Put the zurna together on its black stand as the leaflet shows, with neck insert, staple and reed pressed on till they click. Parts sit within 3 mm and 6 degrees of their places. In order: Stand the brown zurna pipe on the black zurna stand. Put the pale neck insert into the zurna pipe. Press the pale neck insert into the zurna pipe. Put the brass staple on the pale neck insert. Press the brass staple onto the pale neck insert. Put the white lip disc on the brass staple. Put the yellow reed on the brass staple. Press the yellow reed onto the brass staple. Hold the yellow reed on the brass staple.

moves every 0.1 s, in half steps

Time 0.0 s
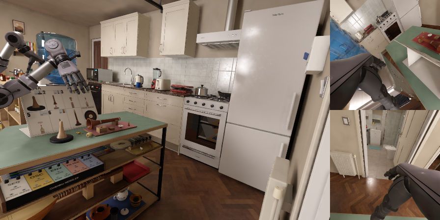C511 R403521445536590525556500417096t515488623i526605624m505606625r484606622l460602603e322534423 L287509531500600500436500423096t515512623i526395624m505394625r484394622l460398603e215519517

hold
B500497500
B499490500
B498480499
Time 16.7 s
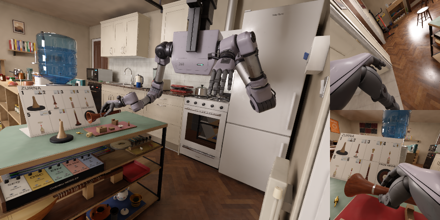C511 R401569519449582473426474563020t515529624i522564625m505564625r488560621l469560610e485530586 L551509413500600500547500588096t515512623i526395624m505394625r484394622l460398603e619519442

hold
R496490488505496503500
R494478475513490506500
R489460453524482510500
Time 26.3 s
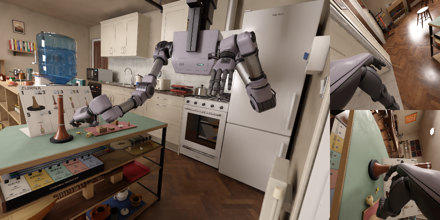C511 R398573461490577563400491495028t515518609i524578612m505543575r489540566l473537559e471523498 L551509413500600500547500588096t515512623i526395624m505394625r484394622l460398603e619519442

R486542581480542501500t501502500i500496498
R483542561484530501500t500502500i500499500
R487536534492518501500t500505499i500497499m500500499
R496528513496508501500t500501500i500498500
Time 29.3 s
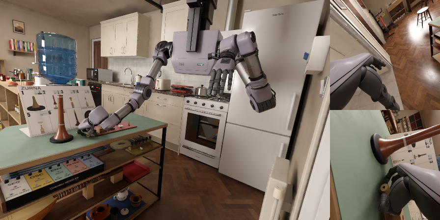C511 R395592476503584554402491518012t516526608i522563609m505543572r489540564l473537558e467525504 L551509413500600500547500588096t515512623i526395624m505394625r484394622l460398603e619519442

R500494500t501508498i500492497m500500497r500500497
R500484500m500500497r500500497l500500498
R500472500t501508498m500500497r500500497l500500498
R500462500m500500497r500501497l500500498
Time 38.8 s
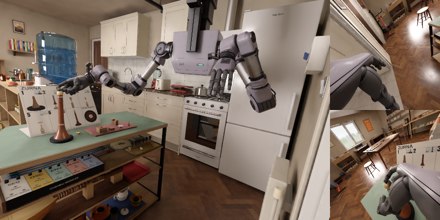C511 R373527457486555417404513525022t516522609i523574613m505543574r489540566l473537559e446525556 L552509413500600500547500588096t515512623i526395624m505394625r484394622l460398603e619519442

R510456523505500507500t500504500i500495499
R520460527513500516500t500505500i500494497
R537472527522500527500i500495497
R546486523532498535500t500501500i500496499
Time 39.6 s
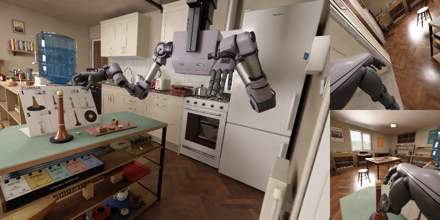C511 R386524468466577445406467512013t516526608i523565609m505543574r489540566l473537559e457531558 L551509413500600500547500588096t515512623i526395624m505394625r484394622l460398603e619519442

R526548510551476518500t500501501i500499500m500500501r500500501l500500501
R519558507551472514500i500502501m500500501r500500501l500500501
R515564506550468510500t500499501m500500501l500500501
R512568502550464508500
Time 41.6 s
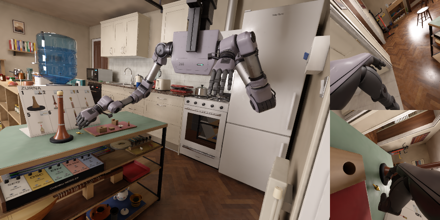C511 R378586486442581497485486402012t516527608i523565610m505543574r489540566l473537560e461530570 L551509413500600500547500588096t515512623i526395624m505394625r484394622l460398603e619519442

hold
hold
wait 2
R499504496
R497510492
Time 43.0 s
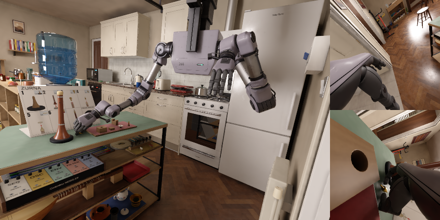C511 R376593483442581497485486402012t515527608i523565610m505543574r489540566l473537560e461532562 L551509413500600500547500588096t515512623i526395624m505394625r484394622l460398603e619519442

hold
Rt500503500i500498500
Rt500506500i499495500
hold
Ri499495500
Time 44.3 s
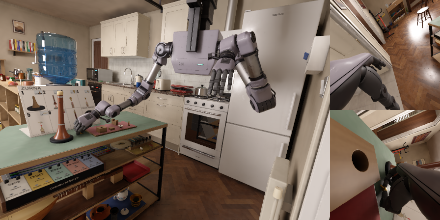C511 R376594483442581497485486402001t516534607i522556609m505543571r489540563l473537557e461532562 L551509413500600500547500588096t515512623i526395624m505394625r484394622l460398603e619519442

R500490500m500500497r500500497l500500498
R500480500i500497499m500500497l500501498
R500472500t501504499i500497498m500500497r500501498
R498474500
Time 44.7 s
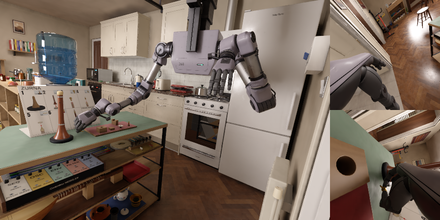C511 R376589483441581497485486402001t515534608i522556610m505544567r489541560l473538555e460532564 L551509413500600500547500588096t515512623i526395624m505394625r484394622l460398603e619519442

R498480500
R500490500
hold
hold
hold
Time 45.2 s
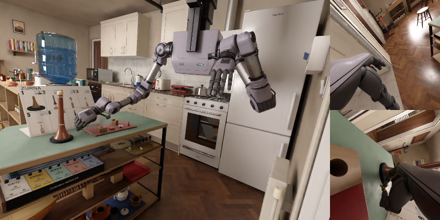C511 R376587483442581497485486402001t515534608i522556610m505543567r488541560l473538555e460531565 L551509413500600500547500588096t515512623i526395624m505394625r484394622l460398603e619519442

hold
R508492487496498499500
R520482471491498495500
R536468446486496490500
R549456427482496487500
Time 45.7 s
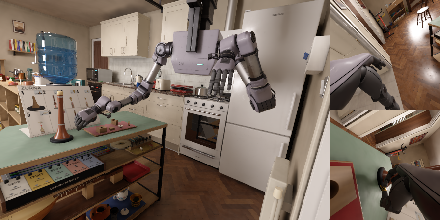C511 R380584477444583492486481403001t515534608i522556610m505543567r488541560l473538555e461532564 L551509414500600500547500588096t515512623i526395624m505394625r484394622l460398603e619519442

R559440412479496483500
R559434414479496481500
R559422414481494481500i500495498l500501499
R556416420481494481500t501504499m500501499r500501499l500501498
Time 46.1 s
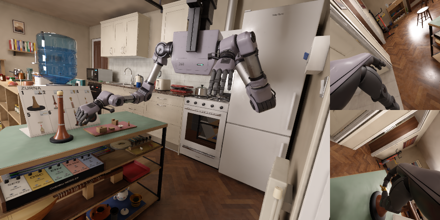C511 R392571459455587478486469406001t515534608i522556610m505543567r488541560l473539554e464534557 L551509413500600500547500588096t515512623i526395624m505394625r484394622l460398603e619519442

R553408427482496478500t501505498i500494497m500501498r500501498
R549402436484498478500t501506498m500501498r500501498l500501498
R542392443488500478500i500493496m500500498r500501498
R537386454490504473500t501507497m500500498r500501498
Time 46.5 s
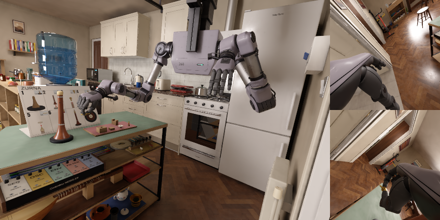C511 R403551445468589468482462409001t515534608i522556610m505545565r488542557l472540552e465535548 L551509413500600500547500588096t515512623i526395624m505394625r484394622l460398603e619519442

R523380468491512471500l500500499
R510382484493520467500
R492388499494530462500
R474402512494540460500
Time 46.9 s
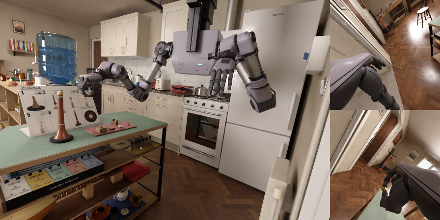C511 R406527441485593466461463416001t515534608i522556610m505545563r488543556l472540551e458532539 L551509413500600500547500588096t515512623i526395624m505394625r484394622l460398603e619519442

R461428522492544463500
R449446526490546463500
R442464527486546464500
R437476526484548462500t502506498
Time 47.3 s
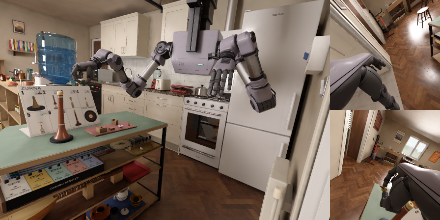C511 R397515446499592462428473436001t515534608i522556610m505545563r488543556l472540551e446525539 L551509413500600500547500588096t515512623i526395624m505394625r484394622l460398603e619519442

R435492524480544463500
R431500525476542461500
R431510527472540462500i499492495
R433516527470536462500
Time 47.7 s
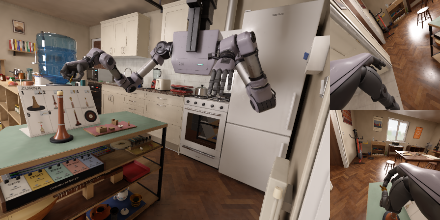C511 R384514450510584446408488464001t515534608i522556610m505545563r488543556l472540551e436518549 L551509413499600500547500588096t515512623i526395624m505394625r484394622l460398603e619519442

R436522528467532461500
R436522530465530461500
R442524531466528463500
R450526528468524467500
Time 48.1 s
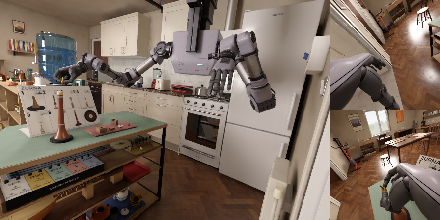C511 R371518455517565426401509485001t515534608i522556610m505545563r488543556l472540551e430509562 L551509413499600500547500588096t515512623i526395624m505394625r484394622l460398603e619519442

R465528522476516475500t501506498i499493496
R480526513486510486500t501505498i499494496
R493522507493504493500t501503499i500496497
R498516502m500500502r500499502l500500501
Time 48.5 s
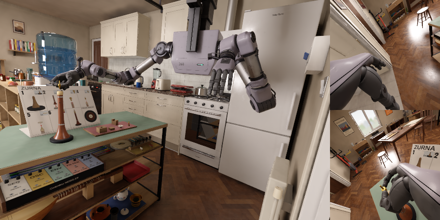C511 R366523458518553417402520491001t515534608i522556610m505545563r488543556l472540551e430507567 L551509413500600500547500588096t515512623i526395624m505394625r484394622l460398603e619519442

R500508500l500499502
Rm500500503r500499502
hold
hold
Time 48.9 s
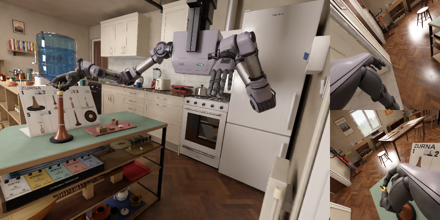C511 R366524458518553417402520491001t515534608i522556610m505545566r488542558l473539553e430508567 L551509413500600500547500588096t515512623i526395624m505394625r484394622l460398603e619519442

hold
R502502498500500498500
R502504498
R502506498499500496500
R500508500
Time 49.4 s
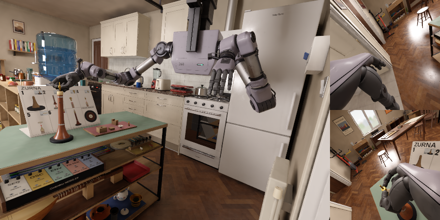C511 R367525458519552417403522491001t515534608i522556610m505545566r488542558l473539553e430508566 L551509413500600500547500588096t515512623i526395624m505394625r484394622l460398603e619519442

R500510500
R500512500
R500512500
R500510500
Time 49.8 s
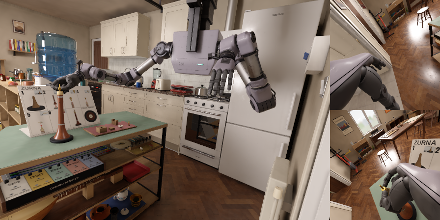C511 R367527458519552417403522491001t515534608i522556610m505545566r488542558l473539553e431509566 L551509413500600500547500588096t515512623i526395624m505394625r484394622l460398603e619519442

R500508500
R500506500
hold
hold
hold
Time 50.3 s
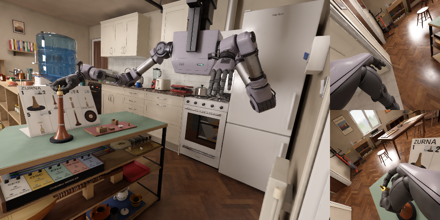C511 R367528458519552417403522491001t515534608i522556610m505545566r488542558l473539553e432510565 L551509413500600500547500588096t515512623i526395624m505394625r484394622l460398603e619519442

Rt500501500i500498499
Rt500500499i500499500
Rt500499500i500501500
hold
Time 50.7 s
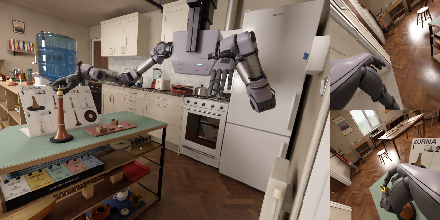C511 R367528458519552417403522491003t515533608i522557610m505545566r488542558l473539553e432510565 L551509413500600500547500588096t515512623i526395624m505394625r484394622l460398603e619519442

Rt500499500i500502500
Rt500498500
Rt500496500i500504500
Ri500505500m500500502r500499502l500499502
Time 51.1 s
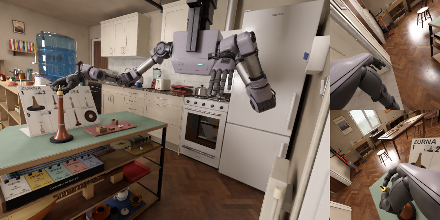C511 R367528458519552417403522491007t515530608i522560610m505545567r488542558l473539553e432510565 L551509413500600500547500588096t515512623i526395624m505394625r484394622l460398603e619519442

Rt500499500m500499505r500499505l500499504
Rm500499505r500499505l500499505
Rm500499505r500499504
Rm500500503r500500503l500500502
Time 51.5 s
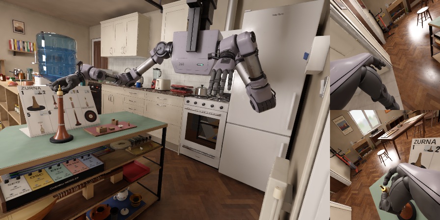C511 R367528458519552417403522491008t515530608i522563610m505543573r489540564l473538558e432510565 L551509413500600500547500588096t515512623i526395624m505394625r484394622l460398603e619519442

R500498500r500500502l500500501
R500498500500502500500l500500501
R500494500503506491500
R502488500507514481500
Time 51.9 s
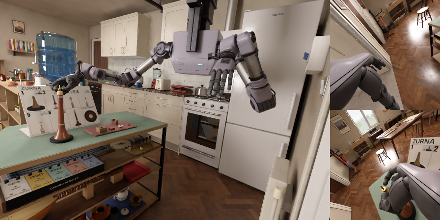C511 R367527458519552417404526494009t515530608i522563610m505544574r489540566l473538559e431510565 L551509413500600500547500588096t515512623i526395624m505394625r484394622l460398603e619519442

R502482498508518476500
R502482498509516478500i500500499
R500490500507512483500
R500494500
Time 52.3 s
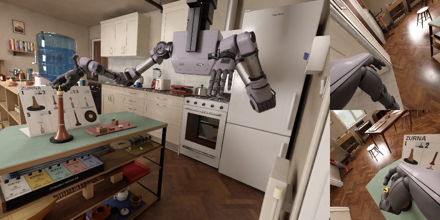C511 R367524458518554418408539506009t515530608i522563609m505544574r489540566l473538559e430509561 L551509413500600500547500588096t515512623i526395624m505394625r484394622l460398603e619519442

hold
hold
Rt501503500i500497500
Rt501505500i500496500
Ri499496500
